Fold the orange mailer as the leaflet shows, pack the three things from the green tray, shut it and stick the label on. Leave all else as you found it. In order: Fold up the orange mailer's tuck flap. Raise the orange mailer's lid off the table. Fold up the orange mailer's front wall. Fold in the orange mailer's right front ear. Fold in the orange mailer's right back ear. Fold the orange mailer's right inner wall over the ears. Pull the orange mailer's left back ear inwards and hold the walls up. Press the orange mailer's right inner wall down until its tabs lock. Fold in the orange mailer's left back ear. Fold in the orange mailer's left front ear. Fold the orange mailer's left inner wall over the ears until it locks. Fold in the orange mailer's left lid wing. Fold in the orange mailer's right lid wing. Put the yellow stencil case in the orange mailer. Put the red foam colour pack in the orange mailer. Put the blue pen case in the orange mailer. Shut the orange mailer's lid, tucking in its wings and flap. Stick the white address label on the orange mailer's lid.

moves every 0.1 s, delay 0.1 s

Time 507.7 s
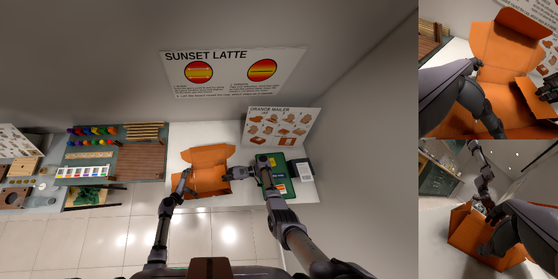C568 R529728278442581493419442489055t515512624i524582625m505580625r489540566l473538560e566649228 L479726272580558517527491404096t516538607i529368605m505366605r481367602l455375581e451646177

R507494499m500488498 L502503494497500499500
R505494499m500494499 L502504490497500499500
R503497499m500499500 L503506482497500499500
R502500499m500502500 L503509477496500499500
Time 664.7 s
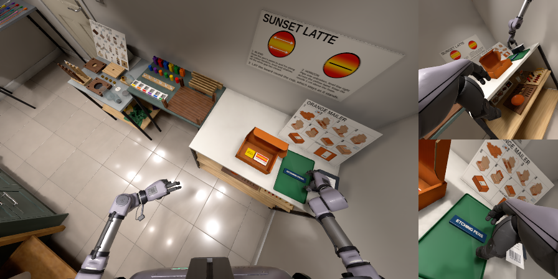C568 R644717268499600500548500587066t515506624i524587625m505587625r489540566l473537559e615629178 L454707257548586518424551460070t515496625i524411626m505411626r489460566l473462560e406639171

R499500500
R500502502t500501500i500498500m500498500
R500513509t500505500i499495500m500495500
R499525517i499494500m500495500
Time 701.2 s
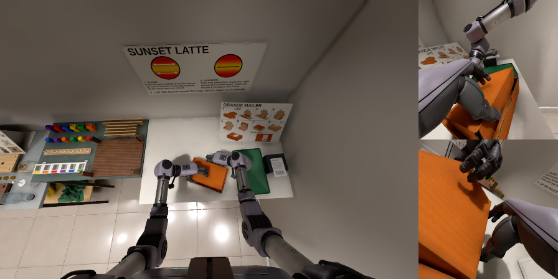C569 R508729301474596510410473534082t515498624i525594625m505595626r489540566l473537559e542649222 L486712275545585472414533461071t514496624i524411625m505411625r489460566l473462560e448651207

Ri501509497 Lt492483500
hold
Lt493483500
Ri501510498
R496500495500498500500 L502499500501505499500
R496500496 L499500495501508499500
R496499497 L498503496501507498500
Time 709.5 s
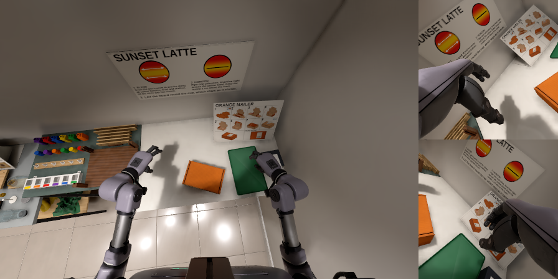C569 R562680288487595528461469587030t515525625i522569625m505569626r489540566l473537559e574647174 L439675293509597524466526410090t515506624i525401625m505401625r489460566l473462560e424646180

B516511432
B517512427
B518513424
B517513426
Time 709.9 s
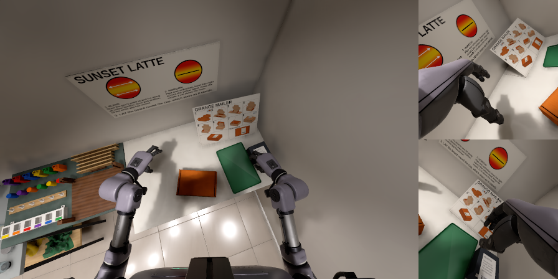C569 R558679286488595528463469588030t515525625i522569625m505569626r489540566l473537559e567646171 L435674294510597524463526411090t515506624i525401625m505401625r489460566l473462560e417645181

B517512427
B516511433
B514510441
B512509449
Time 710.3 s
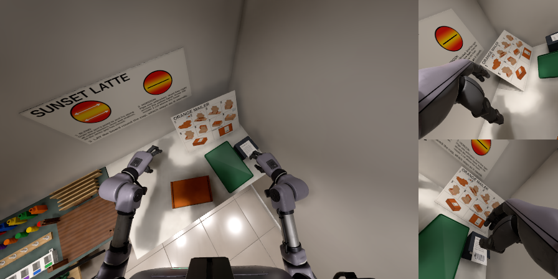C568 R562680289487595528460469586030t515525625i522569625m505569626r489540566l473537559e577647176 L439675292509597524467526409090t515506624i525401625m505401625r489460566l473462560e426647176

B509507461
B506504473
B503502486
hold
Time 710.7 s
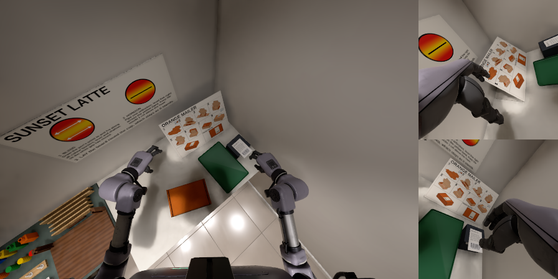C569 R561677286486595528458469585030t515525625i522569625m505569626r489540566l473537559e577644172 L438672286508597524469526409090t515506624i525401625m505401625r489460566l473462560e426644173

hold
hold
hold
hold
R500502500 L500502500
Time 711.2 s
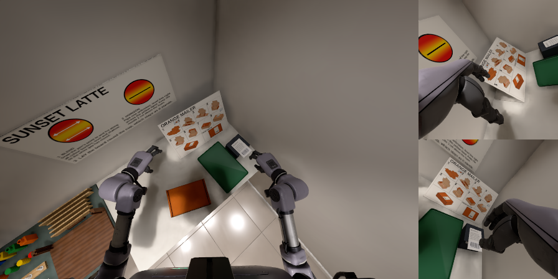C569 R560677286486595528457469585030t515525625i522569625m505569626r489540566l473537559e577644172 L437672285508597525469526408090t515506624i525401625m505401625r489460566l473462560e426643172

R500508500e500508500 L500508500e500508500
R500515500e500517500 L500515500e500517500
R500521500e500521500 L500522500e500522500
R500526500e499521500 L500526500e502522500
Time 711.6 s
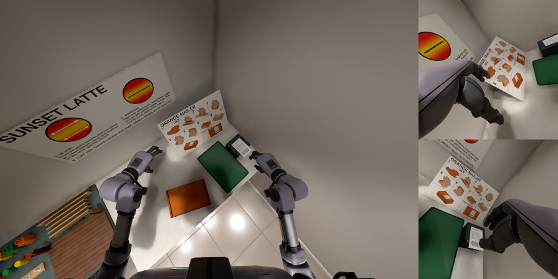C569 R557679290486595528458469585030t515525625i522569625m505569626r489540566l473537559e573645176 L434674290508597525469526409090t515506624i525401625m505401625r489460566l473462560e422645176

R500527500e499521500 L500526500e502521499
R500521500e500520500 L500521500e500520500
R500520500e500521500 L500520500e500521500
R500520500e500521500 L500520500e500521500
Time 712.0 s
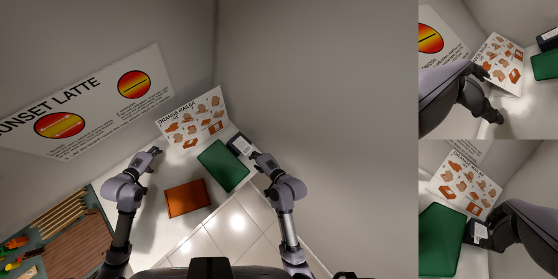C569 R556681290486595528458469585030t515525625i522569625m505569626r489540566l473537559e571647177 L433676291509597525468526409090t515506624i525401625m505401625r489460566l473462560e421647177

R500520500e500520500 L500520500e500520500
R500520500e500520500 L500520500e500520500
R500519500e500520500 L500519500e500520500
R500516500e501520500 L500516500e498520500
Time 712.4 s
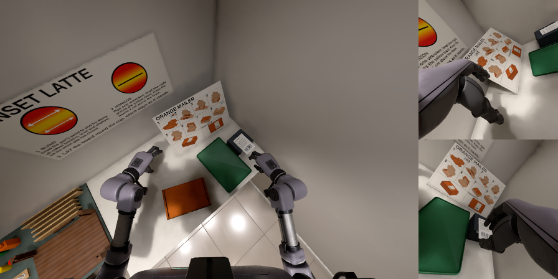C569 R556682286486595528458469585030t515525625i522569625m505569626r489540566l473537559e572647172 L434677286508597525469526409090t515506624i525401625m505401625r489460566l473462560e422647173

R500510500e502516500 L500510500e497516501
hold
hold
hold
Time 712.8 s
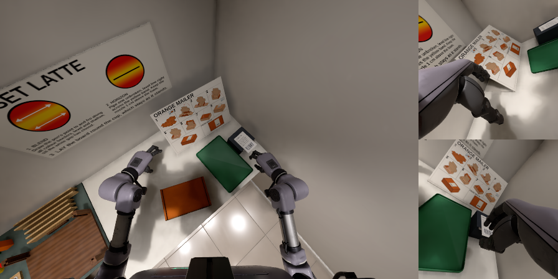C569 R556674290486595528458469585030t515525625i522569625m505569626r489540566l473537559e573641176 L434668290508597525469526409090t515506624i525401625m505401625r489460566l473462560e422640177

hold
hold
R501500500
R504501502501502500500
R510503505502505499500
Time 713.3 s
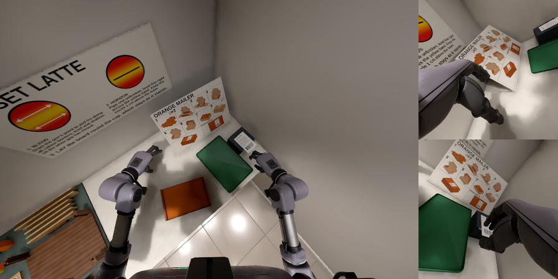C569 R556677289487595528460469586030t515525625i522569625m505569626r489540566l473537559e570644175 L433672292509597524467526409090t515506624i525401625m505401625r489460566l473462560e419644179

R517505509504507498500
R524505512507509496500
R530505513509511496500
R533504514511511495500
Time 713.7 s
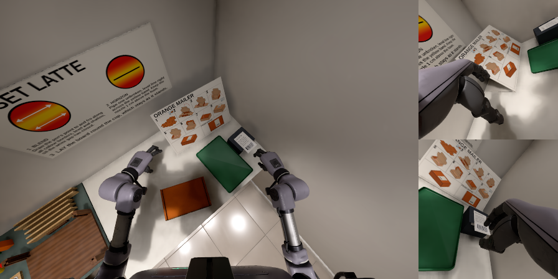C569 R565679294494593536469464588030t515525625i522569625m505569626r489540566l473537559e574643175 L433672292509597524467526409090t515506624i525401625m505401625r489460566l473462560e419644179

R534501515514510495500
R532497515517508495500
R527495514518505496500
R520494514519502499500
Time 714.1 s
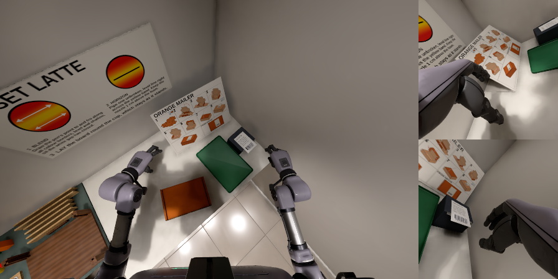C569 R579678301505583555477447582030t515525625i522569625m505569626r489540566l473537559e580641175 L433672292509597524467526409090t515506624i525401625m505401625r489460566l473462560e419644179

R511493513518499502500
R501495511517494505500
R492498508514490507500
R484503502510486508500
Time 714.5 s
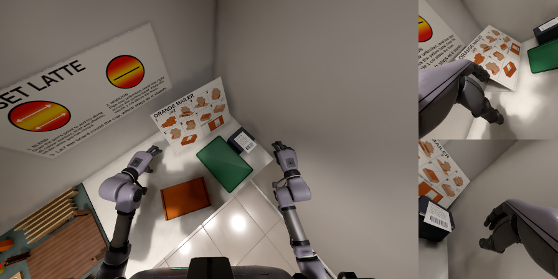C569 R583675306499567574476428565030t515525625i522569625m505569626r489540566l473537559e582642179 L433672292509597524467526409090t515506624i525401625m505401625r489460566l473462560e419644179

R481506497507484508500
R480509492503482508500
R481510490500483508500
R484511489498485507500
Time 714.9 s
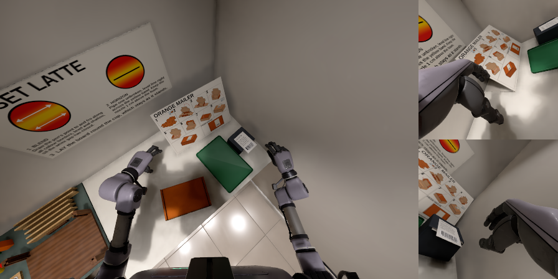C569 R575677305477559577472420553030t515525625i522569625m505569626r489540566l473537559e583643182 L433672292509597524467526409090t515506624i525401625m505401625r489460566l473462560e419644179

R487509490498488506500
R491506493498492504500
R495504496498495502500
hold
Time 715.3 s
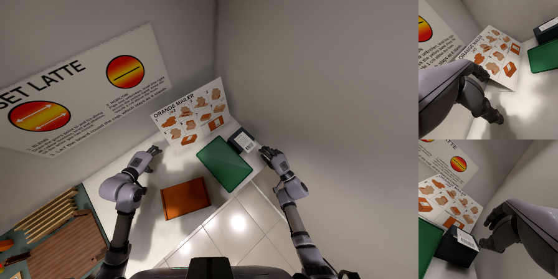C569 R568681301459559570469419550030t515525625i522569625m505569626r489540566l473537559e584643185 L433672292509597524467526409090t515506624i525401625m505401625r489460566l473462560e419644179

hold
R500513502504498503500
R499525504508495506500
R496530507510494507500
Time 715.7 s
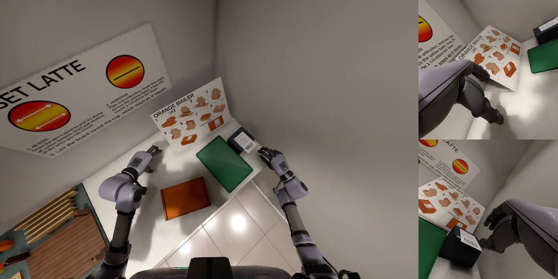C569 R568683301456557569470418548030t515525625i522569625m505569626r489540566l473537559e583644187 L433672292509597524467526409090t515506624i525401625m505401625r489460566l473462560e419644179

R494529509510494506500
R488524516507496505500
R482517523504498503500
R483509521
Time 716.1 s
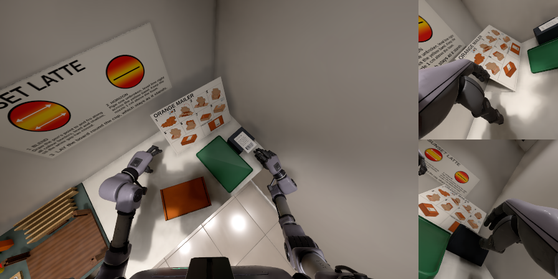C569 R563695306445541573475409533030t515525625i522569625m505569626r489540566l473537559e573650212 L433672292509597525467526409090t515506624i525401625m505401625r489460566l473462560e419644179

R490503514
R496501505
R499500501
hold
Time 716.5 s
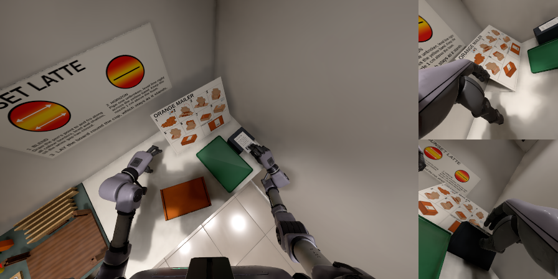C569 R559697312445540573475409532030t515525625i522569625m505569626r489540566l473537559e571650216 L433672292509597524467526409090t515506624i525401625m505401625r489460566l473462560e419644179

hold
Rt500503500i500498500m500498500
Rt500506500i499495500m500495500
Ri499495500m500494500
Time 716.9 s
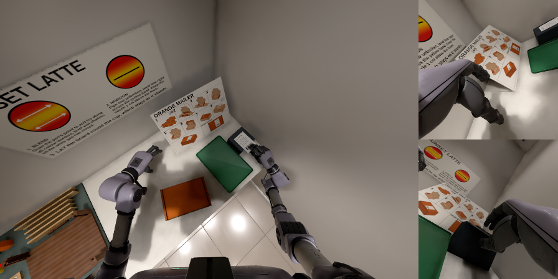C569 R559697311445541573475409532025t515527625i522567626m505567626r489540566l473537559e571650216 L433672292509597524467526409090t515506624i525401625m505401625r489460566l473462560e419644179

Rt500505500i499494500m500494500
Rt500505500i499494500m500494500
Rt500505500i499494500m500494500
Rt500505500i499494500m500494500
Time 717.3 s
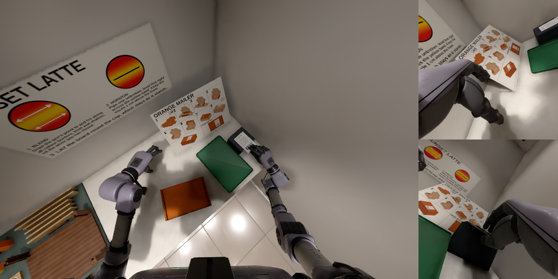C569 R559697311445541573475409532013t515533625i522561626m505560626r489540566l473537559e571650216 L433672292509597524467526409090t515506624i525401625m505401625r489460566l473462560e419644179

Rt500505500i499494500m500494500
Rt500505500i499494500m500499500
Rt500505500i500499499m500500499
Ri500496499m500497499
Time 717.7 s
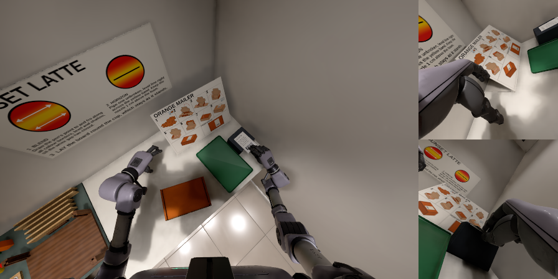C569 R559697311445540573475409532002t515540625i521556626m505557626r489540566l473537559e571650216 L433672292509597524467526409090t515506624i525401625m505401625r489460566l473462560e419644179

Rt500505498i500494498m500495498r500500499
Rt501509496i499491497m500492497r500500497l500500498
Rt501513494i499490496m500491496
R500501500r500500497l500500497
Rr500500497
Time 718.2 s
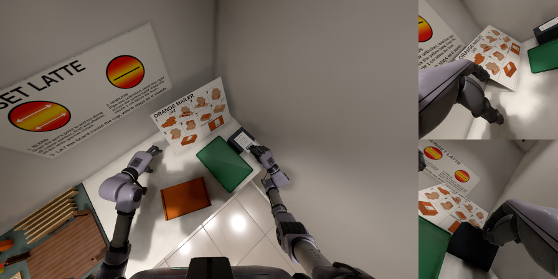C569 R559696312445540573475408532000t515541624i521554626m505555625r489540564l473537558e571650216 L433672292509597524467526409090t515506624i525401625m505401625r489460566l473462560e419644179

Rr500500497l500500498
Rr500500497l500500498
hold
Rt502511496r500501497l500501498
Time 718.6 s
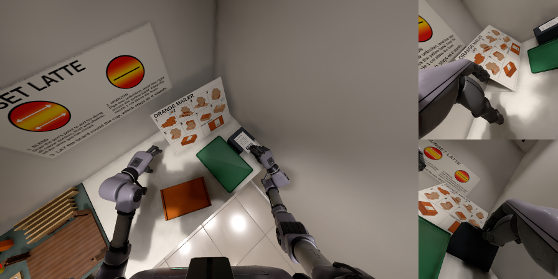C569 R559696312445540573475408532000t515541624i521554626m505554625r489540560l473537555e571650216 L433672292509597524467526409090t515506624i525401625m505401625r489460566l473462560e419644179

hold
hold
R502492497503499503500r500501499l500501498
R504482495507499506500
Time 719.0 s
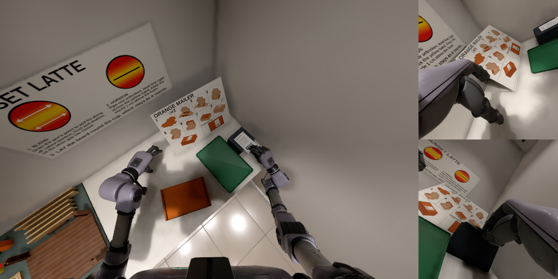C569 R559696312445540573476408531000t515541624i521554626m505554625r488541557l473538553e571650216 L433672292509597524467526409090t515506624i525401625m505401625r489460566l473462560e419644179

R507478492509500507500
R508478491508500507500m500496498r500502499l500501499
R507478491507500506500
R503479491506500505500t501509497i499494498m500497499
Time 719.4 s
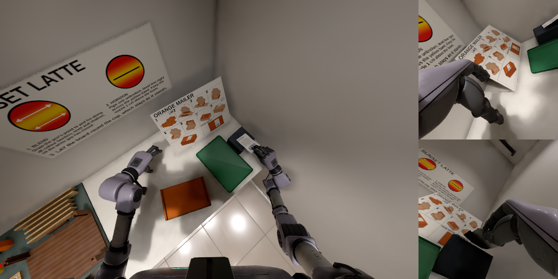C569 R562686309441525577485403520000t515542623i521553625m505552624r488543556l472540551e573650212 L433672292509597524467526409090t515506624i525401625m505401625r489460566l473462560e419644179

R485484490504501503500t501507497i500495498m500498499
R465488491502502501500t501507498
R454490491501503501500t501508497i499494498
R454490491500503501500
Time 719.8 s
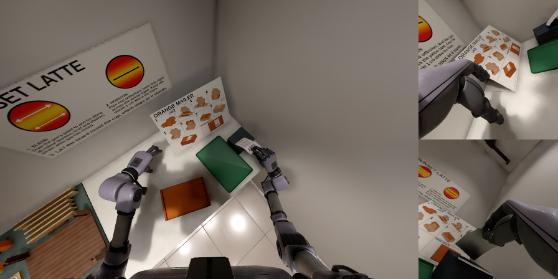C569 R553679305442519579488402515000t515542623i521553625m505552625r488543556l472540551e566651202 L433672292509597524467526409090t515506624i525401625m505401625r489460566l473462560e419644179

R455491491500502500500t501509497m500497498
R459491492500502500500t501510496i499493497m500496498
R475494496t502511496i499492497
R492498498
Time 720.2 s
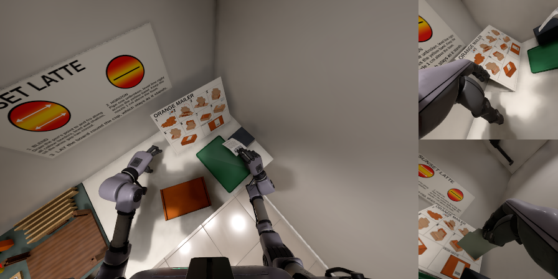C569 R534675302445519581489402516000t515542623i521553625m505552625r488543556l472540551e554651194 L433672292509597524467526409090t515506624i525401625m505401625r489460566l473462560e419644179

Rt501509497i499493498
Rt501507498i500494498m500498499
hold
hold
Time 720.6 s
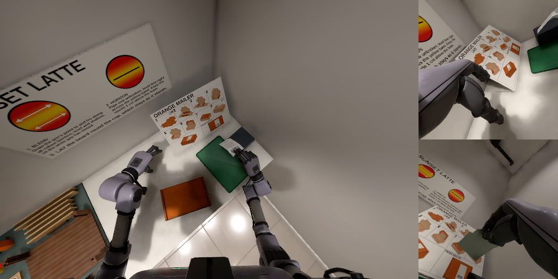C569 R534675301445519581489402516000t515542624i521553626m505552625r488543556l472540551e554651194 L433672292509597524467526409090t515506624i525401625m505401625r489460566l473462560e419644179

B499502499
B495507496
R499501500 B489515491
B483523486
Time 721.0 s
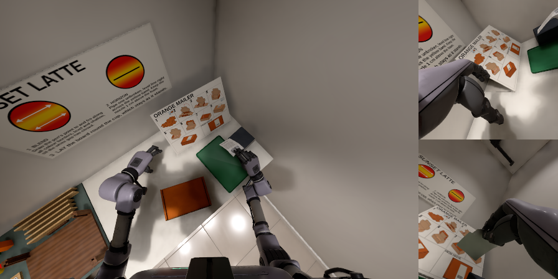C569 R533675300445519581489402516000t515542624i521553626m505552625r488543556l472540551e551651192 L432672291509597524467526409090t515506624i525401625m505401625r489460566l473462560e416644178

B478530481
B474536477
B470543473
B466548470
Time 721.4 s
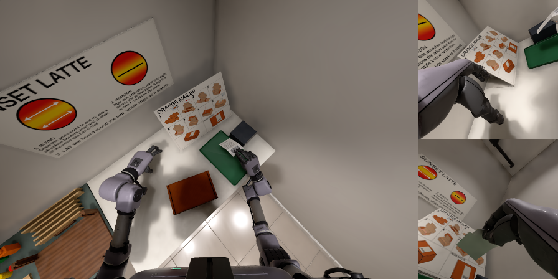C568 R533678299444519581489402516000t515542624i521553626m505552625r488543556l472540551e553654191 L432676288509597525468526409090t515506624i525401625m505401625r489460566l473462560e418647175

B463552468
B462554467
B461556465
B461557465
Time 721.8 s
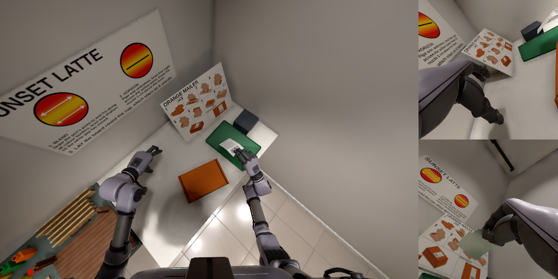C569 R535676300445519581489402516000t515542624i521553626m505552625r488543556l472540551e551651190 L434673291509597524466526410090t515506624i525401625m505401625r489460566l473462560e416644177

B461556466
B462555466
B465551468
B467547471
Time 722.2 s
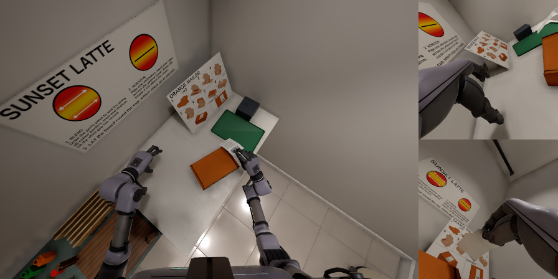C569 R531677295445519581489402516000t515542624i521553626m505552625r488543556l472540551e547652186 L430674286509597524466526409090t515506624i525401625m505401625r489460566l473462560e412645173

B470542474
B475536477
B479529481
B483523486
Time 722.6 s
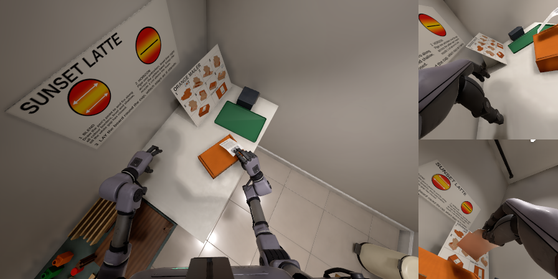C568 R533673296444519581489402516000t515542624i521553626m505552625r488543556l472540551e552649187 L432670286509597524467526409090t515506624i525401625m505401625r489460566l473462560e417641173

B489515491
B495508495
hold
hold
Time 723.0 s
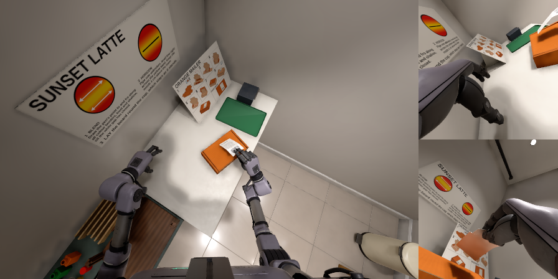C569 R530678301444519580489402516000t515542624i521553626m505552625r488543556l472540551e551654195 L429675290508597525468526409090t515506624i525401625m505401625r489460566l473462560e417646177

hold
hold
hold
R494506508
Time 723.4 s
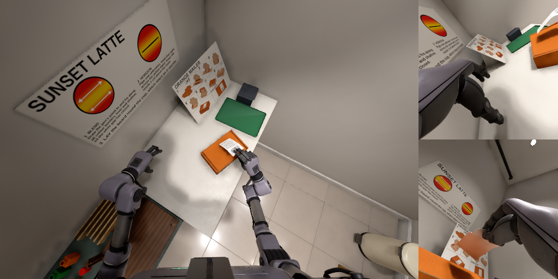C569 R530678302443519580489402516000t515542624i521553626m505552625r488543556l472540551e551654195 L429675290508597525468526409090t515506624i525401625m505401625r489460566l473462560e417646177

R488514516
R487518517499500499500
R491521512498500498500
R497521504494500496500
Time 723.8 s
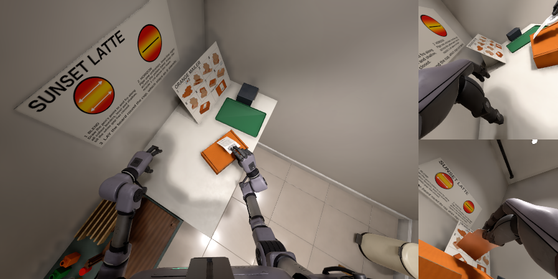C569 R526684307444520580488402516000t515542624i521553626m505552625r488543556l472540551e548655204 L429675290508597525468526409090t515506624i525401625m505401625r489460566l473462560e417647177

R502518498490500493500
R504515495488500491500t502507497i500494497
R503512496487500491500
R502508498486500491500m500499500
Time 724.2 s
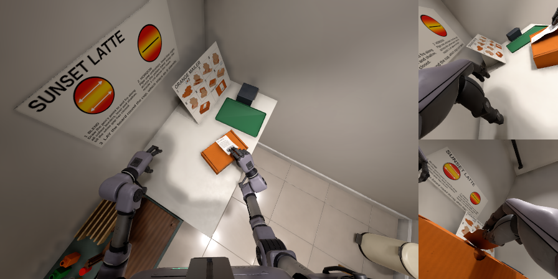C569 R526692307446534577480406528000t515542624i521553625m505552625r488543556l472540551e550654201 L429675290508597525468526409090t515506624i525401625m505401625r489460566l473462560e417646177

R501506499487500491500t502508498i499493498
R501503499493500494500t502509497m500497499
Rt501507498i500494498m500498499
hold
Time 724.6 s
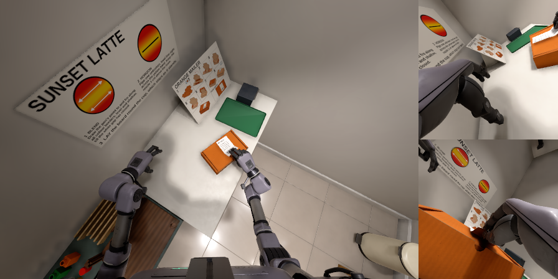C569 R527695306451553569469415543000t515542624i521552626m505552625r488543556l472540551e552654195 L429675290508597525468526409090t515506624i525401625m505401625r489460566l473462560e417646177

hold
R500498500493499496500t501506498i500495498
R500495500487498491500t501502499i500498499m500499499
R501494501485498489500t500499500i500501500m500501500
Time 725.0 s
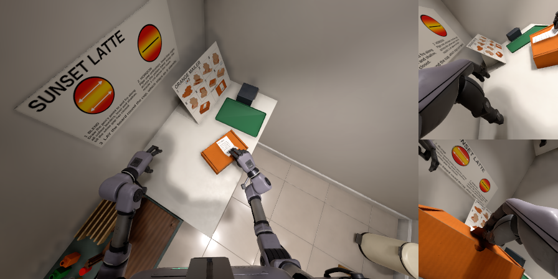C569 R527695306452557567467418546000t515541624i521552625m505552625r488543556l472540551e553654194 L429675290508597525468526409090t515506624i525401625m505401625r489460566l473462560e417646177

R499496502485498489500
R497497504486498489500t500499500i500501500m500501500
R497497504486498489500t500499500i500501500m500502500
R497497504486497489500t500497500i500503500m500503500
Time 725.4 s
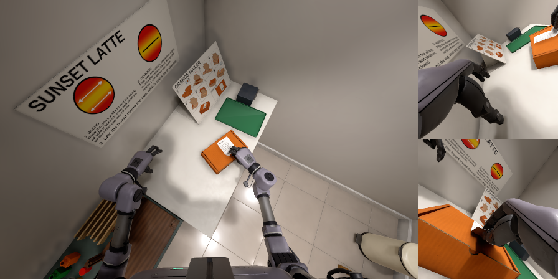C569 R526694306463580548452440563000t515540624i521554625m505554625r488543556l472540551e561653193 L429675290508597525468526409090t515506624i525401625m505401625r489460566l473462560e417646177

R497498504486497489500t500492500i501507500m500507500r500499502l500499502
R497500504485497489500t500487500i501510500m500509500r500499505l500499504
R496501503485497489500t500483500i501511500m500511500r500499505l500499505
R496501504485498489500t500481499i501511500m500511500r500499505l500499505
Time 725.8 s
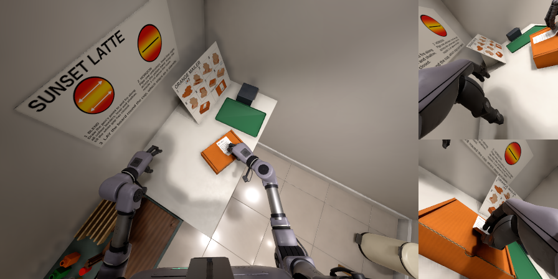C569 R526694307477593529441463572017t515530624i522562625m505562625r488542559l473539554e566653201 L429675290508597525468526409090t515506624i525401625m505401625r489460566l473462560e417646177

R496502504485498488500t500481499i501511500m500511500r500499505l500499504
R497502504486498488500t500482499i501510500m500510500r500499504l500499503
R497502504486498488500r500499503
R498503504486498489500
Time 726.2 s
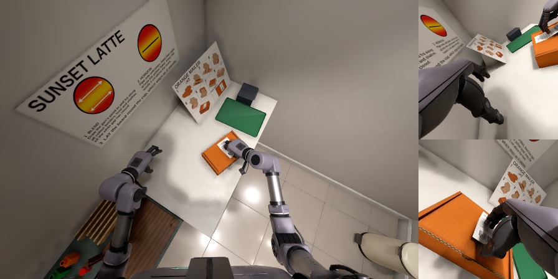C569 R525695308494599508435490575053t515508623i523576625m505576625r489541565l473538559e562654212 L429675290508597525468526409090t515506624i525401625m505401625r489460566l473462560e417647177

R498503505487499490500t500501500
R499503504493500494500t500510501
R499504502498500497500t500511501
Rt500511501i500494499m500494499r500500499
